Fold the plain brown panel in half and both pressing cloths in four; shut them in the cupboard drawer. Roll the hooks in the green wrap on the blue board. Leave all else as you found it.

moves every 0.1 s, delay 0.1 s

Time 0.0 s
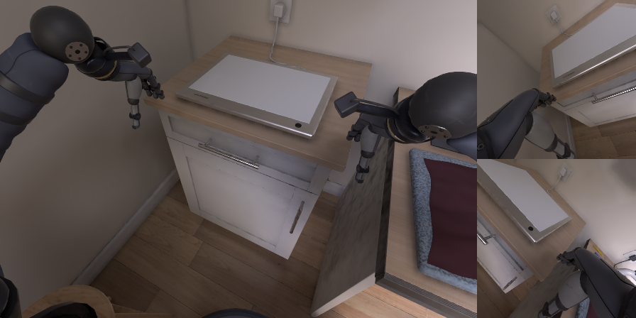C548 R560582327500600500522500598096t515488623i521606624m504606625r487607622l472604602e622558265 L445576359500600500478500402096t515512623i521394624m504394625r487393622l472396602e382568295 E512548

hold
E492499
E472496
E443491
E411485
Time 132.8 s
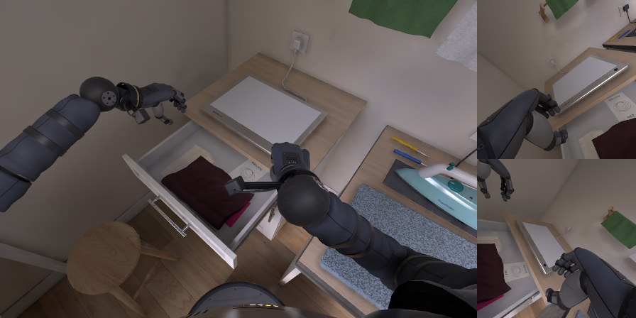C555 R521611320502597526509474596036t515521624i521572625m504573625r487573622l472575609e580620266 L451616372517597520438526426037t515479624i521428625m504427625r488427621l472425609e386584278 E495555

R501479500e501479499 L500480499e500479500
R500479500e500479499 L500479500e500479500
R500479500e500479499 L500479500e500479500
R500479500e501479500 L500478500e500479500
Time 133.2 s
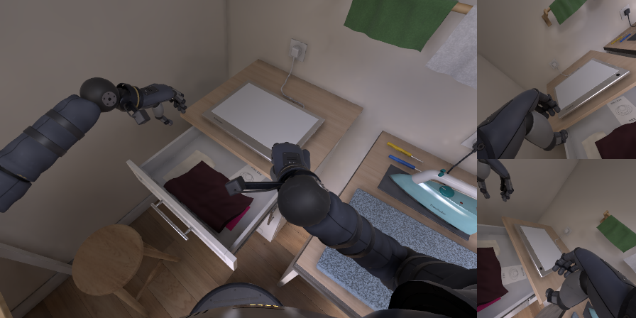C555 R521611320502597526509474596036t515521624i521572625m504573625r487573622l472575609e580620266 L451616372517597520438526426037t515479624i521428625m504427625r488427621l472425609e386584278 E495555

R500482500e502479498 L500482500e500480500
R500487500e504480496 L500487500e501482499
R500493500e503488496 L501493499
Re501497499
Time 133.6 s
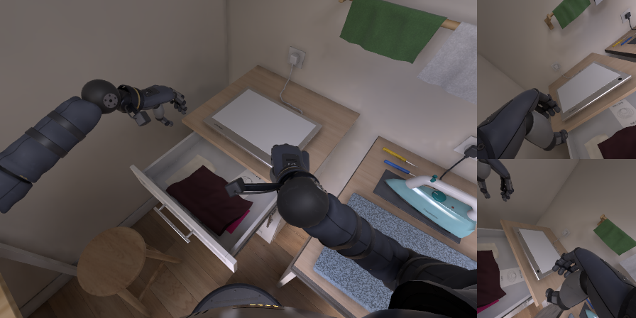C555 R521613320502597526509474596036t515521624i521572625m504573625r487573622l472575609e581620265 L451618372517597520438526426037t515479624i521428625m504427625r488427621l472425609e386584278 E495555

L500500500
hold
hold
hold
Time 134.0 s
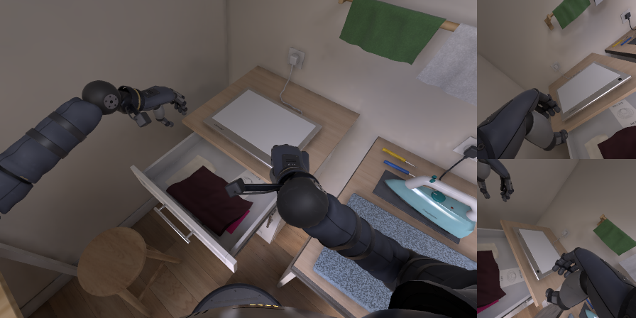C555 R521613320502597526509474596036t515521624i521572625m504573625r487573622l472575609e581619265 L451618372517597520438526426037t515479624i521428625m504427625r488427621l472425609e387584278 E495555

B495500500
B482500500
B466500496
B455501488
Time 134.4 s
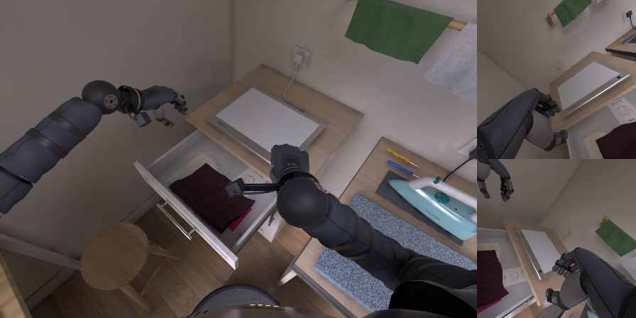C555 R521613319502597525509475596036t515521624i521572625m504573625r487573622l472575609e581619264 L451619371517597519438525426037t515479624i521428625m504427625r488427621l472425609e387583278 E495555

B452502486
B457502487
B471502490
B488502491
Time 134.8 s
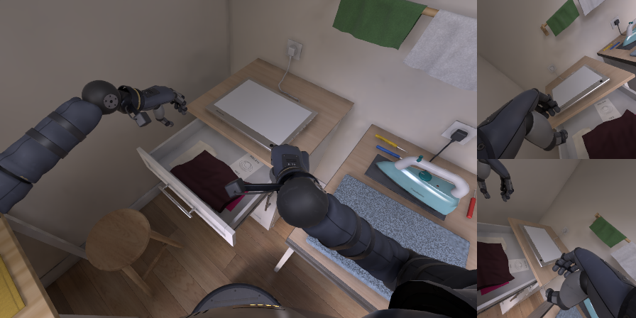C554 R521612321502596526509474596036t515521624i521572625m504573625r487573622l472575609e580619269 L451617373516596521438526426037t515479624i521428625m504427625r488427621l472425609e386584282 E495555

B499502489
B501502484
L501500501 B500502474
L503497497 B500502462
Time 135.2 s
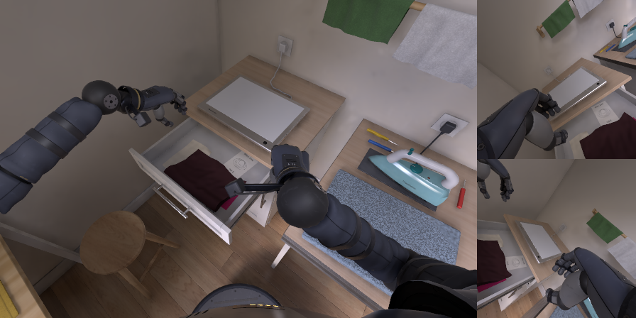C555 R521613319502597525509475596036t515521624i521572625m504573625r487573622l472575609e581619264 L451618372517597519438526426037t515479624i521428625m504427625r488427621l472425609e386584275 E495555

B500502450
R502500500 B500502441
R501501502 L501501503 B500502434
B500502428
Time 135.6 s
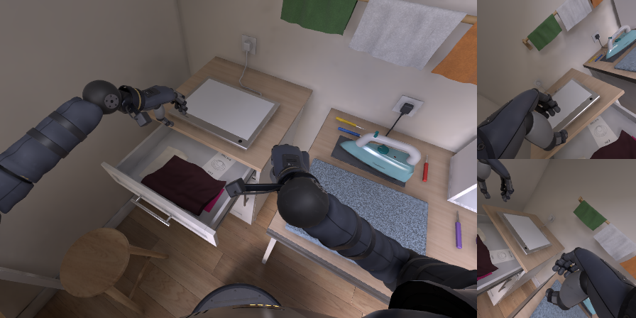C555 R521613320502597526509474596036t515521624i521572625m504573625r487573622l472575609e580619267 L451618373517597520438526426037t515479624i521428625m504427625r488427621l472425609e385584275 E495555

L501499499500501500500 B499502424
B499502421
B500502421
B500502421
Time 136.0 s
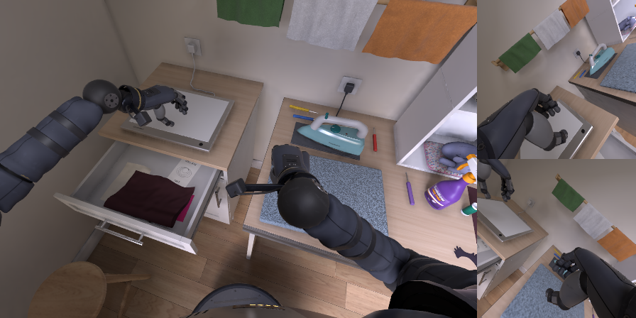C555 R521613320502597526509474596036t515521624i521572625m504573625r487573622l472575609e580619267 L452618373517597520437526427037t515479624i521428625m504427625r488427621l472425609e385584275 E495555

R500500501 B500502424
L500500500 B500502429
B501502435
R500500499 B501502443
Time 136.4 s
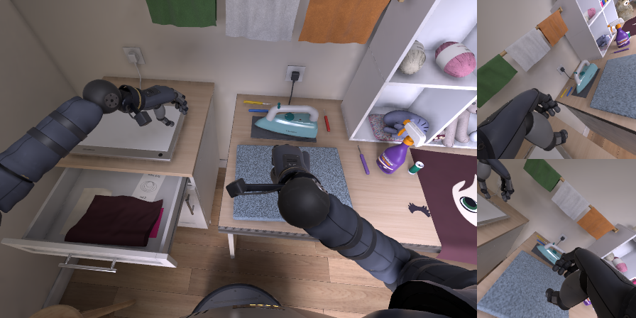C555 R521613320502597526509474596036t515521624i521572625m504573625r487573622l472575609e580619266 L452618372517597520437526427037t515479624i521428625m504427625r488427621l472425609e385584275 E495555

B500502451
L498500500 B500502462
B501502473
R498499499 L498500499 B501502485
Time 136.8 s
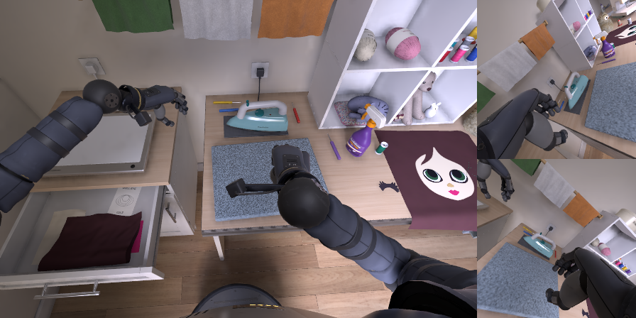C555 R521613320502597526509474596036t515521624i521572625m504573625r487573622l472575609e581619265 L451618372517597520437526427037t515479624i521428625m504427625r488427621l472425609e386584277 E495555

L498500499500499500500 B503502494
L498500500 B514502500
R499500501 B530502500
B542501491
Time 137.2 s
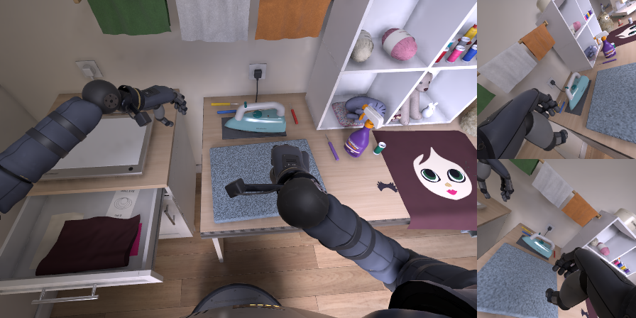C555 R521612320502596526509474596036t515521624i521572625m504573625r487573622l472575609e581619265 L451617373516597520438526426037t515479624i521428625m504427625r488427621l472425609e387584279 E495555

B545500486
B538500487
B523500489
hold
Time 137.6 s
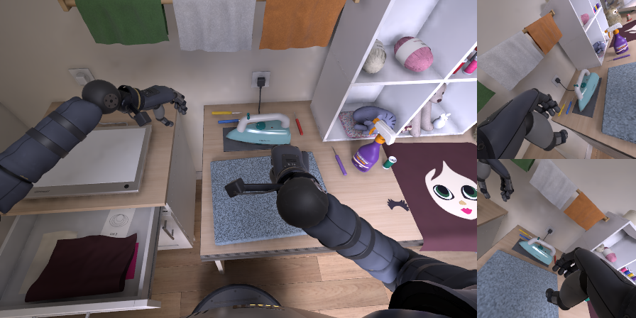C555 R521613319502597525509475596036t515521624i521572625m504573625r487573622l472575609e581619260 L451619371517597519438525426037t515479624i521428625m504427625r488427621l472425609e387583273 E495555

hold
hold
hold
hold
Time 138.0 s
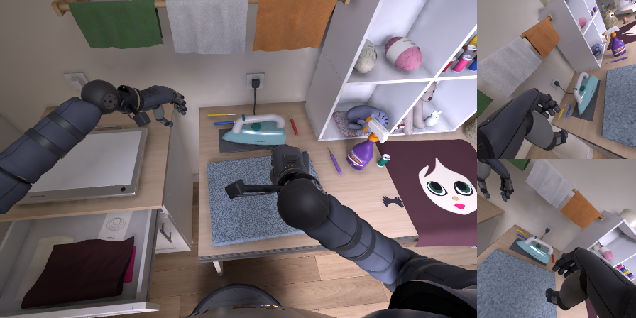C554 R521612320502596526509474596036t515521624i521572625m504573625r487573622l472575609e581620267 L451617373516596521438526426037t515479624i521428625m504427625r488427621l472425609e386584281 E495555

hold
hold
hold
hold
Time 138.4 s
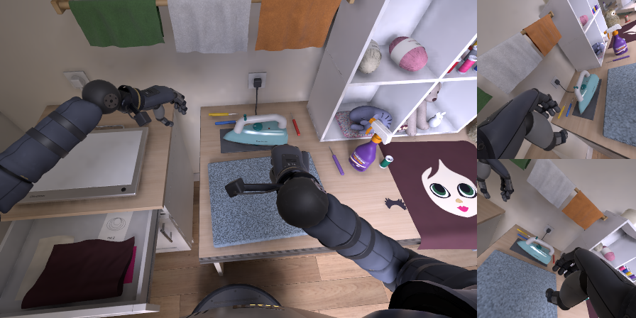C555 R521613319502597525509475596036t515521624i521572625m504573625r487573622l472575609e581619264 L451618372517597519438526426037t515479624i521428625m504427625r488427621l472425609e387584277 E495555

hold
E500492
E499468
E498436
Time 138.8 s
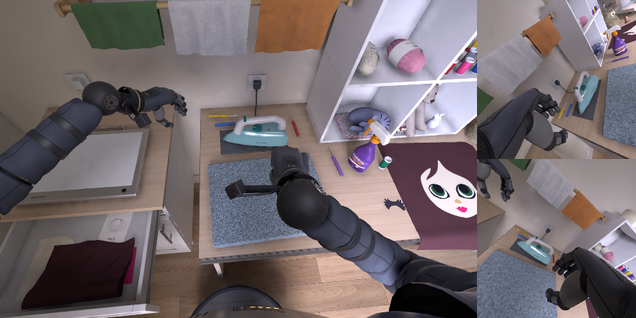C554 R521613319502597526509474596036t515521624i521572625m504573625r487573622l472575609e581620264 L451618372517597520438526426037t515479624i521428625m504427625r488427621l472425609e387584278 E495554

E497409
E496400
E497413
E498443
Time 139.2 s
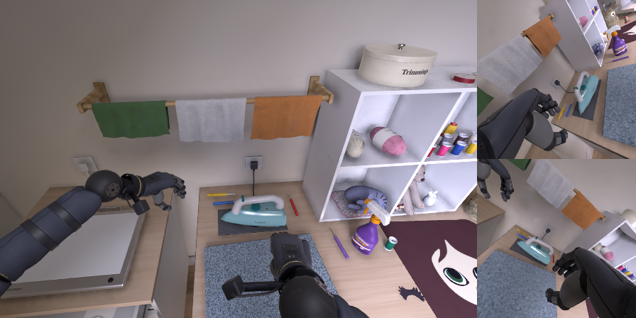C533 R520622315502597526508474596036t515521624i521572625m504573625r487573622l472575609e580628260 L449627366516597520438526426037t515479624i521428625m504427625r488427621l472425609e386593272 E494533

hold
hold
hold
hold
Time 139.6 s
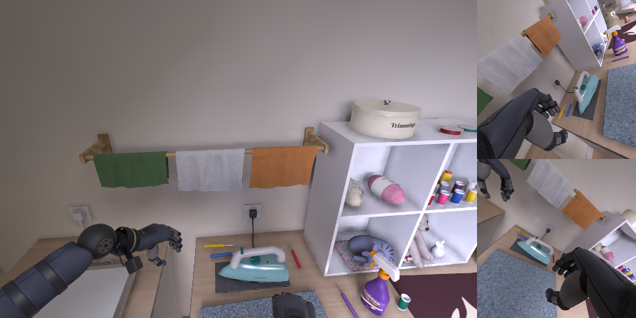C525 R520626313502597526508474596036t515521624i521572625m504573625r487573622l472575609e580632259 L449631365516597520439526425037t515479624i521428625m504427625r488427621l472425609e386597270 E494525

hold
hold
R497490514502498500500t500499500i500501500r500501500 L501489504502497499500
R495480528504496500500m500501500l500501500 L502477508504493498500t500501500i500499500r500499500l500499500
R494475535505495501500 L503472510505492498500
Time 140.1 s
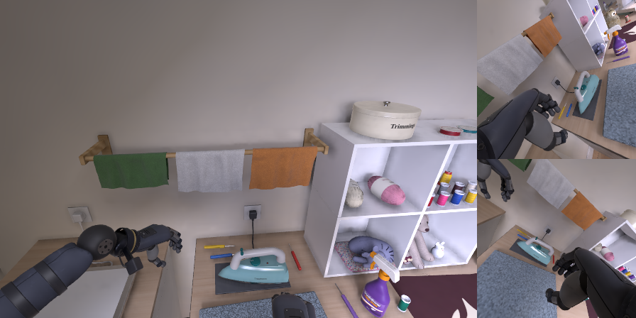C525 R519624316502596527507473596036t515521624i521572625m504573625r487573622l472575609e580632261 L449629366516596521440527425037t515479624i521428625m504427625r488427621l472425609e386596270 E494525

R494476535505495501500i500501500r500501500 L503474510504492498500m500499500l500499500
R494475534505496501500 L503474510505492499500
R494475533505496500500t500499500m500501500r500501500l500501500e496486526 L503473509505491499500t500501500i500499500r500499500l500499500
R494475533506495500500e497485525 L503473509505491498500m500499500
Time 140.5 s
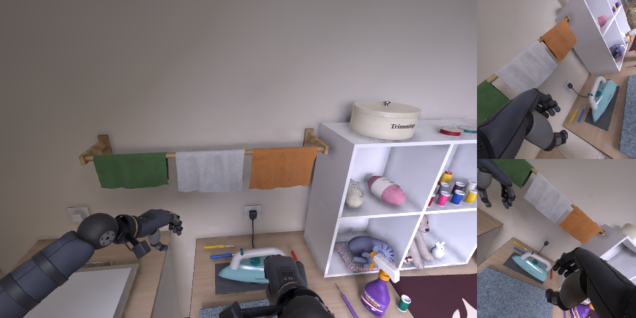C525 R516612332498594534500466594038t515521624i521574625m504574625r487574622l472576609e576626275 L450616371515594531452535420038t515480624i521427625m504426625r488426621l473424609e387595272 E494525

R494476534506495501500t500498500i500501500r500501500e497486522 L503473509505492498500r500499500l500499500
R494476534505495501500 L503474509504492498500i500499500
R494475534505496501500i500501500m500501500r500501500l500501500 L503473510504492498500t500501500m500499500r500499500l500499500
R494475534506496501500 L503473510505492498500
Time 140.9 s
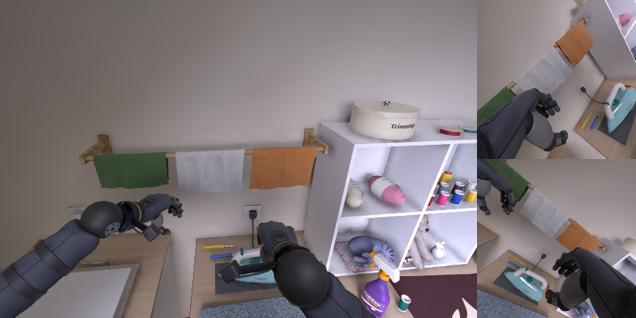C525 R514603345496592540494460591040t515519624i521575625m504574625r487575622l472577609e575621282 L451606374514591538462541417040t515481624i521426625m504426625r488425621l473423609e389594275 E494525

R493476533506495501500t500499500i500501500m500501500r500501500l500501500 L503473509505492499500t500502500i500499500m500499500r500499500l500499500
R494476533505495501500 L503473509505492499500t500501500
R494476534505495500500i500501500m500501500r500501500l500501500 L503473510505492498500t500501500i500499500m500499500r500499500l500499500
R494475534506496500500 L503474510505492498500
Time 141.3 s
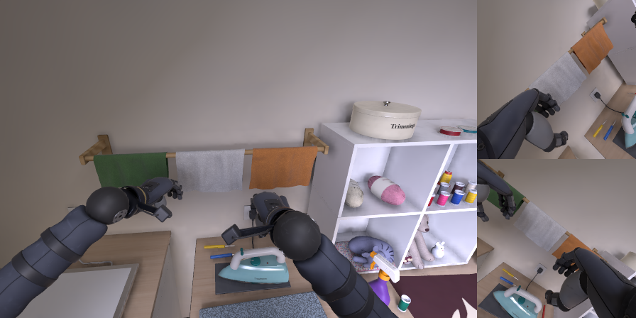C525 R511592360492588546489453588042t515518624i521575625m504576625r487576622l472578609e572615290 L452594379511588546473547416042t515482624i521425625m504425626r488424621l473422609e393593279 E494525

R494475534506496501500t500499500i500501500m500501500r500501500l500502500 L502474510505491498500t500501500i500499500m500499500r500499500l500499500
R494476533505495501500e497481516 L503473509505491498500
R494476533505495501500t500498500i500501500m500501500r500501500e497480515 L504474509504492499500t500501500i500499500m500499500r500499500l500499500
R495476534506495501500 L504473509504492499500t500501500
